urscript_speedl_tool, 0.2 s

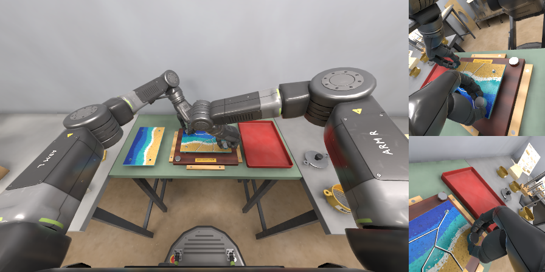R 92 459 356, 0 100 -1, 96 0 27, 21, tips 15 28 124, 24 64 126, 7 63 125, -10 40 66, -21 39 59. L -78 458 442, 0 100 0, -74 0 67, 20, tips 15 -29 125, 24 -63 126, 6 -64 126, -10 -40 66, -22 -39 60. Base. Head 0 46. Camera 526, 0 75 66, 100 0 0

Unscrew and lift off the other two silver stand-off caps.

speedl(in_tool([0.003, 0.001, 0.000, 0.00, 0.00, -0.32]), a=5) # right
rq_move(241) # right
set_thumb([0.000, 0.000, 0.000]) # right
set_index([0.001, 0.005, -0.003]) # right
set_middle([0.000, 0.008, -0.003]) # right
set_ring([0.000, 0.000, 0.000]) # right
set_little([0.000, 0.000, 0.000]) # right
speedl(in_tool([-0.001, -0.003, 0.003, 0.00, 0.01, -0.32]), a=5) # left
rq_move(242) # left
set_thumb([-0.001, -0.018, -0.008]) # left
set_index([-0.004, -0.001, -0.003]) # left
set_middle([0.000, -0.001, -0.007]) # left
set_ring([0.000, 0.000, -0.006]) # left
set_little([0.004, 0.000, -0.005]) # left
set_base([0.000, 0.000, 0.00])
set_head([0.00, 0.00])
